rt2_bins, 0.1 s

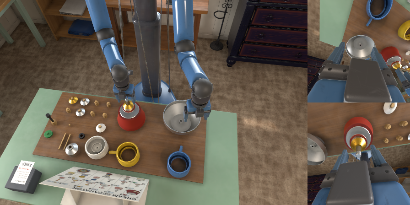R 450 -2 216, 0 0 -100, 0 -100 0, 70. L 541 360 290, 0 0 -100, 24 -97 0, 83. Base. Camera 1066 293 1197, -53 -13 -84, -18 98 -4

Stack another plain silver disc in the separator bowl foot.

0 128 119 140 128 128 128 66 128 128 128 128 128 128 30 128 128 128
